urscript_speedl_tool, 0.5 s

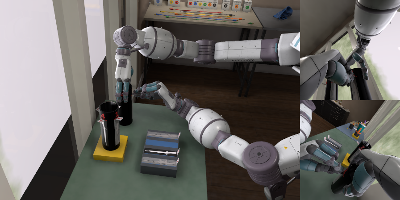R -85 682 1009, 1 100 1, -13 1 -99, 66, tips 21 14 153, 30 98 154, 5 101 155. L -29 677 1007, -99 13 -2, 13 97 20, 0, tips 22 -50 153, 26 -65 155, 9 -56 78. Camera 846, 2 58 82, 100 -4 0

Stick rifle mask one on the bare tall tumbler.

speedl(in_tool([0.000, 0.000, 0.000, 0.00, 0.00, 0.00]), a=5) # right
rq_move(145) # right
set_thumb([0.003, 0.000, 0.000]) # right
set_index([0.000, 0.000, 0.000]) # right
set_middle([0.000, 0.000, 0.000]) # right
speedl(in_tool([0.000, 0.000, -0.002, -0.04, -0.01, 0.00]), a=5) # left
rq_move(255) # left
set_thumb([0.000, 0.000, 0.000]) # left
set_index([0.000, 0.000, 0.000]) # left
set_middle([0.000, 0.000, 0.000]) # left
